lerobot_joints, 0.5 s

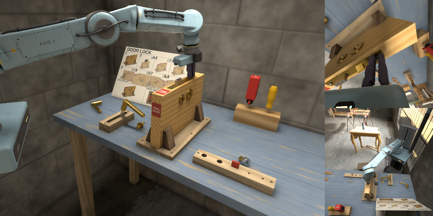R joints -7 70 -6 24 -21 92 51, 807 74 241, 16 2 -99, 95 27 16, 7. Torso joints 578. Base. Camera 353 -684 486, 36 83 -42, 92 -38 5
{"j1.pos": -6.6, "j2.pos": 69.9, "j3.pos": -5.8, "j4.pos": 23.9, "j5.pos": -21.4, "j6.pos": 92.2, "j7.pos": 51.0, "grip.pos": 10, "t1.pos": 578.2, "forward.pos": 0.0, "left.pos": 0.0, "turn_left.pos": 0.0}

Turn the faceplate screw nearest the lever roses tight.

{"j1.pos": -7.7, "j2.pos": 69.2, "j3.pos": -13.0, "j4.pos": 26.1, "j5.pos": -13.6, "j6.pos": 90.6, "j7.pos": 107.3, "grip.pos": 0, "t1.pos": 578.1, "forward.pos": -0.1, "left.pos": 0.0, "turn_left.pos": 0.0}
